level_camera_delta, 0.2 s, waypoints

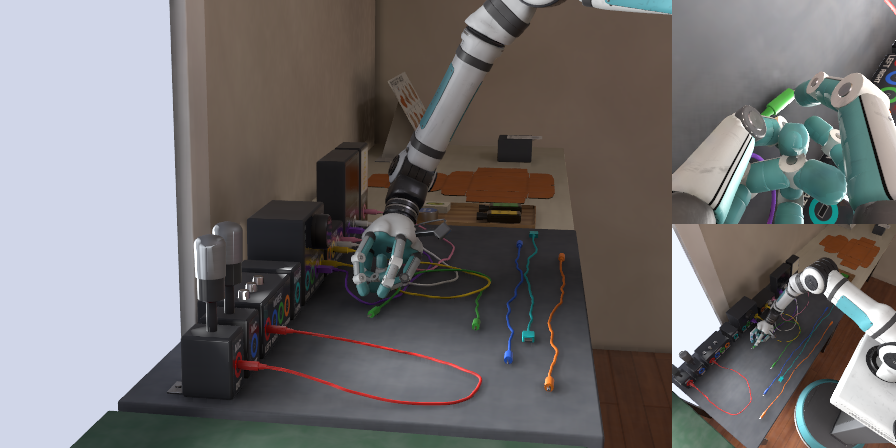R 68 490 1683, -27 71 -65, -96 -22 17, 20, tips 0 12 128, 25 -8 146, 15 21 147, 14 -9 107, 21 8 84. Base. Camera 519, 0 21 98, 100 0 0

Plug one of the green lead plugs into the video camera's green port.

R498529494500500500514t500516472i500500500m500500500r499493486l499498509 B500500500
